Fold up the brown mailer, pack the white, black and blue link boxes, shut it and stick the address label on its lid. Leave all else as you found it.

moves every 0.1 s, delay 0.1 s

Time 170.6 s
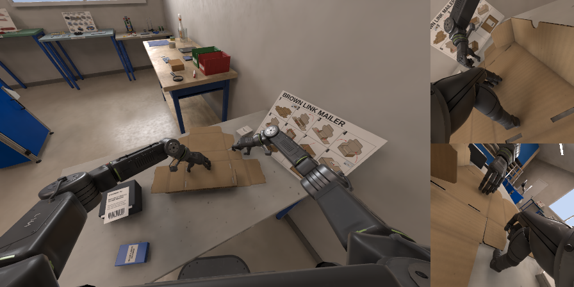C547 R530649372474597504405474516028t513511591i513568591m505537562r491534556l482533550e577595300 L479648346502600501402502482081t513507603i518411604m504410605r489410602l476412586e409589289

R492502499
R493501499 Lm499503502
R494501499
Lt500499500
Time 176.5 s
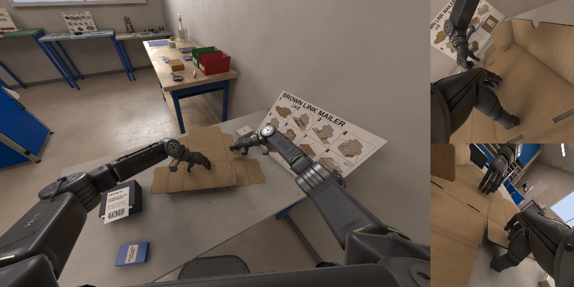C547 R527650373474597504404474514028t513511591i513568591m505537562r491534556l482533550e574594301 L479648346502600501402502482081t513506603i518411604m504411605r489410602l476412586e409589289

R489496499
R491493499 Lm500497500
R492489499
R493485499
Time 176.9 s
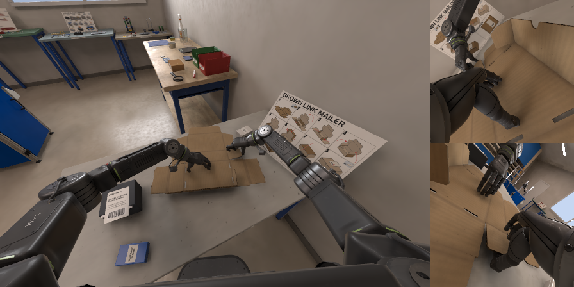C547 R523649373475597504404474514028t513511591i513568591m505537562r491534556l482533550e573595301 L479648346502600501402502482081t513506603i518411604m503411605r489410602l476412586e409589289

R492483499
R490481499e507494502
R487481498
R484482498
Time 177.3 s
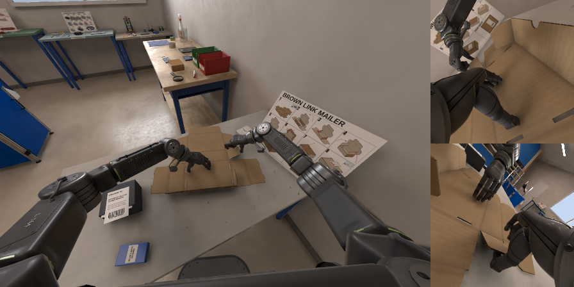C547 R521644372475597504404474514029t513511591i513568591m505537562r491534556l482533550e575594301 L479648346502600501402502482081t513506603i518411604m503411605r489410602l476412586e409589289

R481485497
R478486497
R476490497
R475493497
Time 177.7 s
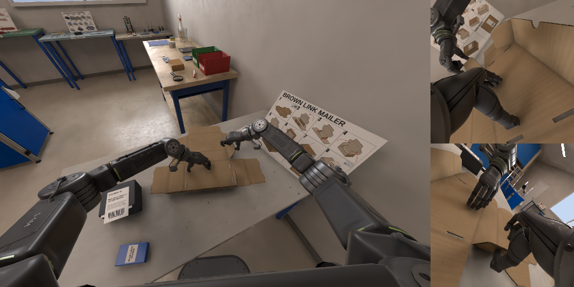C547 R515638372475597504404474514029t513511591i513568591m505537562r491534556l482533550e576592302 L479648346502600501402502482081t513506603i518411604m503411605r489410602l476412586e409589289

R475498497
R474501497 Lm500496501
R475505497
R476508497
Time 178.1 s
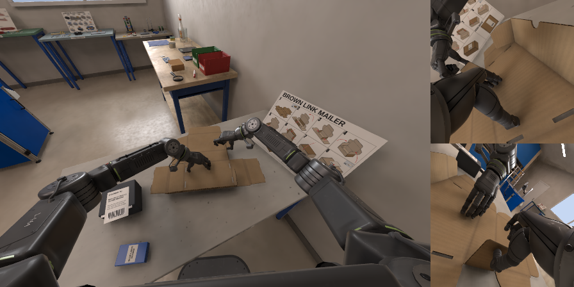C547 R507637371475597504404474514029t513511591i513568591m505537562r491534556l482533550e572593303 L479648346502600501402502482081t513506603i518411604m503411605r489410602l476412586e409589289

R478512497
R480515497
R484517498
R487517498
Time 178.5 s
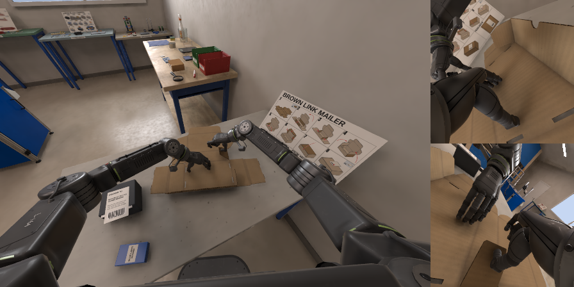C547 R499640370475597504404474514029t513511591i513568591m505537562r491534556l482533550e567594303 L479648346502600501402502482081t513506603i518411604m503410605r489410602l476412586e409589289

R491515499
R493513499
R496509499
R499504499t501500500
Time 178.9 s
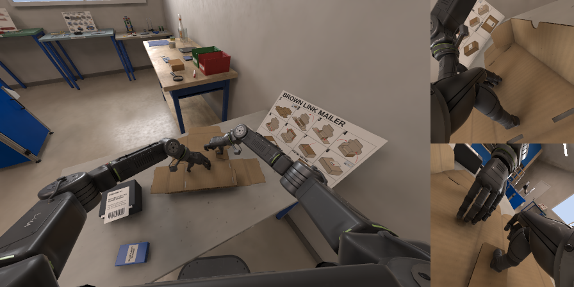C547 R495645369475597504404474514028t513511591i513568591m505537562r491534556l482533550e563596303 L479648346502600501402502482081t513506603i518411604m503410605r489410602l476412586e409589289

R504494500
R509486501
R515479502
R521478502
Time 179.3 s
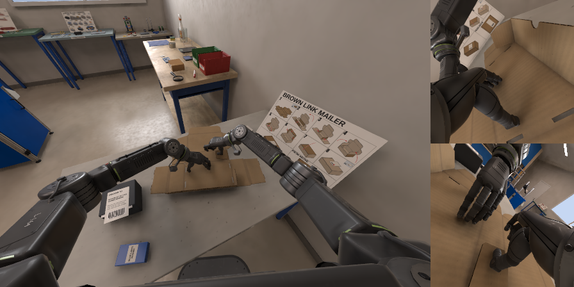C547 R496645369475597504404474514028t513511591i513568591m505537562r491534556l482533550e564596303 L479648346502600501402502482081t513506603i518411604m503410605r489410602l476412586e409589289

R526480503e521490500 Lt500501500m499497500
R529483503
R531487503t499500500
R532489501
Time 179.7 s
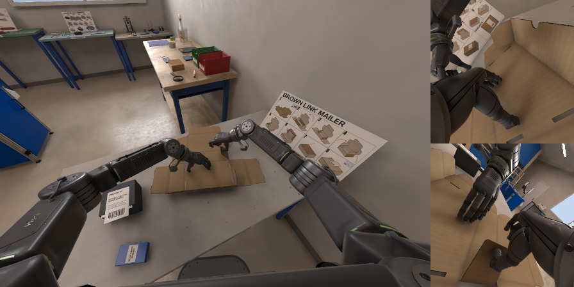C547 R503638370475597504404474514028t514511591i513568591m505537562r491534556l482533550e571593303 L479648346502600501402502482081t513506603i518411604m503410605r489410602l476412586e409589289

R538487491
R545484478
R552488469
R556494467 Lm499496500
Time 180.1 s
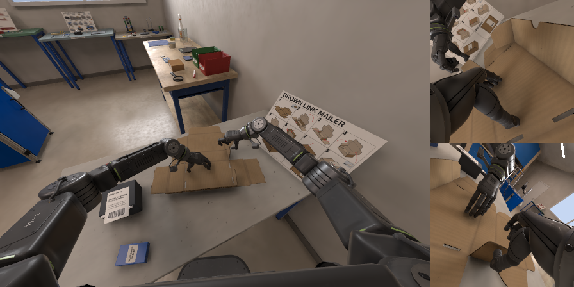C548 R513635369475597504404474514028t513511590i513568591m505537562r491534556l482533550e581592299 L479649346502600501402502483081t513506603i518411604m503410605r489410602l476412586e409589289

R557506469e545498467
R557515472e539498468
R557522474e533498469
R556526476
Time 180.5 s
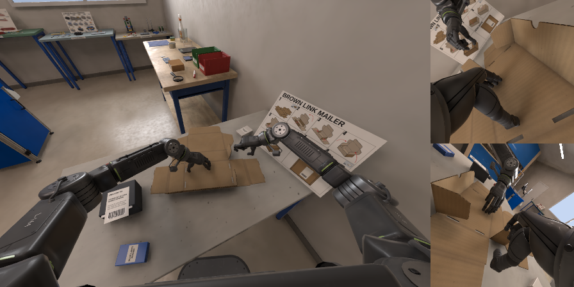C547 R531633359475597505404474514028t513511590i513568591m505537562r491534556l482533550e597592289 L479649346502600501402502483081t513506603i518411604m503410605r489410602l476412586e409589289

R545534480
R532540484 Lm500496501
R517533490
Lt501501500
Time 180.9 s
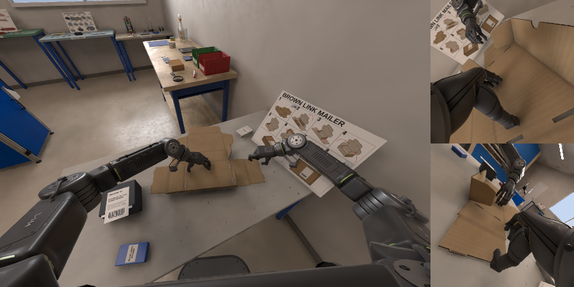C547 R548642352474597504405474514028t513511590i513568591m505537562r491534556l482533550e603593280 L479649346502600501402502483081t513506603i518411604m503411605r489410602l476412586e409589289

hold
hold
hold
hold
Lm500495500
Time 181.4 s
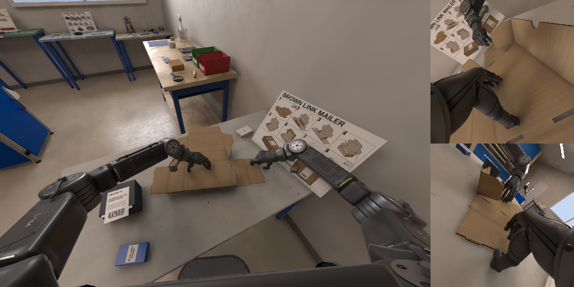C547 R551649350474597504404474514028t513511590i513568591m505537562r491534556l482533550e603595279 L479648346502600501402502482081t513506603i518411604m503411605r489410602l476412586e409589289

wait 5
Lm499495500
R500501500
R499504501
R497507501
R495507501500499500500
R493504500
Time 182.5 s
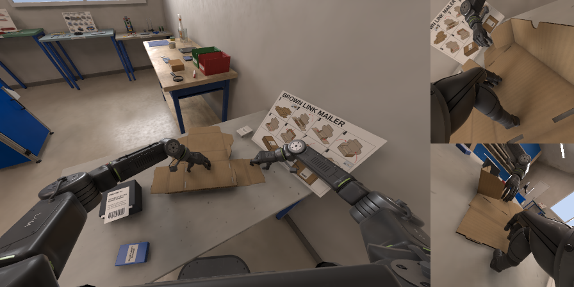C547 R550650350474597504404474514028t513511590i513568591m505537562r491534556l482533550e602595279 L479648346502600501402502483081t513506603i518411604m503410605r489410602l476412586e409589289

R493501500 Lm499495499
R493500499
hold
hold
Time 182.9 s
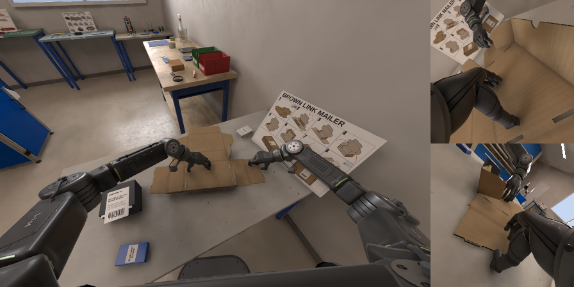C547 R548651350475597504404474513029t512510591i513568591m505537562r491534556l482533550e601596280 L479649346502600501402502483081t513506603i518411604m503411605r489410602l476412586e409589289

Rt501501500 Lm500494500
R497500500
R497498500t501502500
R497496499t501502499 Lt501500500m500494501
R496493499t501503499
R496491499 Lm500493501
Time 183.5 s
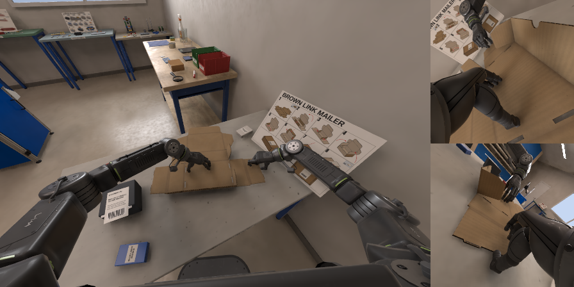C547 R548650350475597504404474513030t513509591i513568591m505537562r491534556l482533550e601596280 L479649346501600501402502482081t514507603i518411604m503411605r489410602l476412586e409589289

R495490499
R494489499 Lm499493500
R493488499t502504498
R492488499
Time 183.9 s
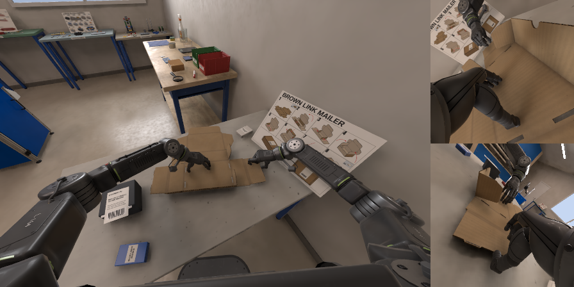C547 R548647350475597504404475513030t512509591i513568591m505537562r491534556l482533550e602595280 L479648346502600501402502482081t514506603i518411604m504411606r489410602l476412586e409589289

R490487499t502505498
R489487498t502505498
R486487498 Lm499492499
R484487498t501503499
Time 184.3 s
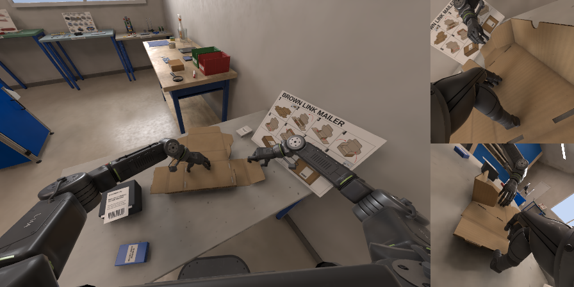C547 R546643350475597504404475513029t513510591i513568591m505537562r491534556l482533550e603593280 L479649346502600501402502483081t514507603i518411604m503411606r489410602l476412586e408589289

R481488497t500503499i500497499m500500499r500500499
R480489497t501504500i501495499m500500498r500500498l500500498
R479491496t500505500e500498503 Lm500498500
R479494496t501506500i501496500m500500498r500500498 Lm500499501
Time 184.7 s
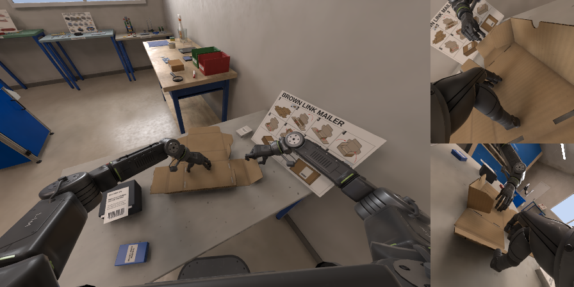C547 R542638350475597504404475513027t513512590i513565591m505537561r491534555l482533550e604592281 L479649346501600501402501483081t513507603i518411604m503406605r489410602l476412586e409589289

R480497496t501507499i501496499m500500498r500501498l501500499 Lm501500501
R480499497t501508499i500495499 Lm501501501
R480501497t501507499i500495499l500500499 Lm501502501
R481503497t501506499i500495499m500500499r500500499 Lm501503501
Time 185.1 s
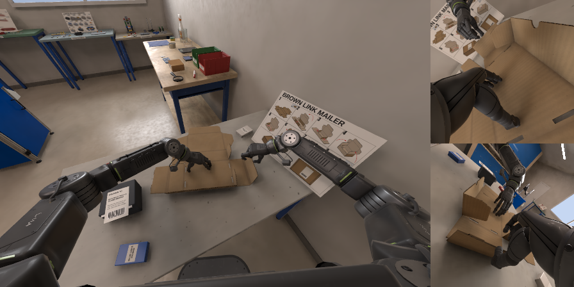C547 R537635349475597504404475513018t513517589i514560590m505537559r492534552l482533548e604591282 L479648347501600501402501482081t513507603i518411604m503405605r489410602l476412586e409589289

R484504497t501506500i501494499m500500499 Lm501504501
R488504497t501506500i501494499m500500499r500500499l500501499 Lt501500500m500505501
R494506497500496499500t501507500i501494499m500500499 Lm500506502
R501508498500492497500t501507499i501494499m500500499 Lm500507502
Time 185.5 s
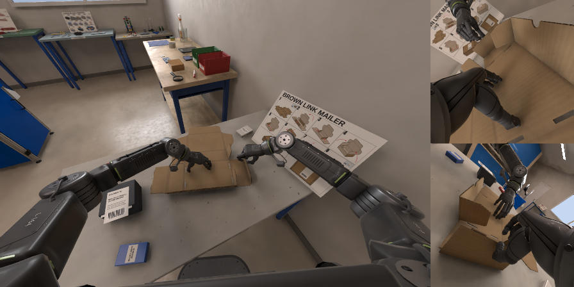C547 R532635348475597504404474513009t514524588i515554589m505537558r492534552l482533547e602592282 L479648346501600501402501482081t514507603i518411604m503405604r489410602l476412586e409589289

R509511499500491497500t501507499i501494499r500500499l501500499 Lm500508502
R515513500t501506499i501494499m500500499 Lm500509502
R516514500t501504500i501494498r500501499
R516516500t500502501i500496501 Lm501510503
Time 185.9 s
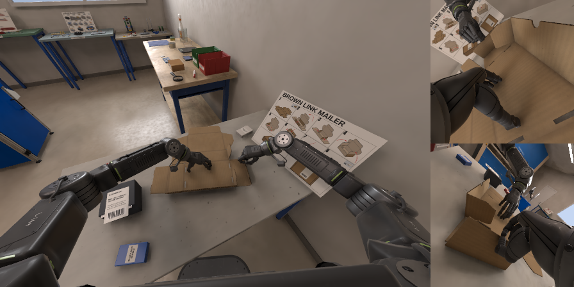C547 R533638347476597502403476506000t515534586i516548587m505537557r492534551l482534546e601593283 L479649346501600501402501483081t514507603i518411604m503406604r489410602l476412586e409589289

R514517500t500498503i500498503 Lm501511503
R512517500t500496504i499499504m500500501r500499501l500500501 Lm502512503
Rm500500502r500499502 Lm502513502
Lm502514502
